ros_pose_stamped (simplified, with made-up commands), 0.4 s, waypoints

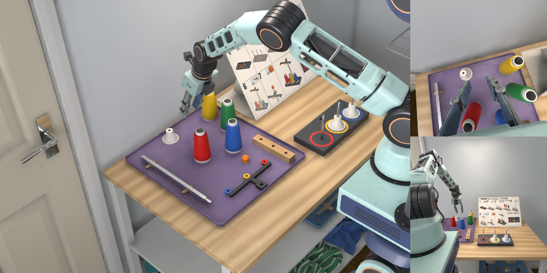R 741 34 135, 38 -1 -92, 0 -100 1, 44. Base. Camera -394 1028 1287, 56 -52 -65, -72 -69 -7
pose: {position: {x: 0.7414, y: 0.0341, z: 0.1351}, orientation: {x: 0.981, y: 0.000, z: 0.194, w: 0.006}}
gripper: {position: 0.0445}
base: {forward: 0.0000, left: 0.0000, turn_left: 0.000}

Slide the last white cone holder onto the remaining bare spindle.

pose: {position: {x: 0.7975, y: 0.0874, z: 0.0923}, orientation: {x: 0.978, y: 0.056, z: 0.200, w: -0.008}}
base: {forward: -0.0001, left: -0.0002, turn_left: 0.000}
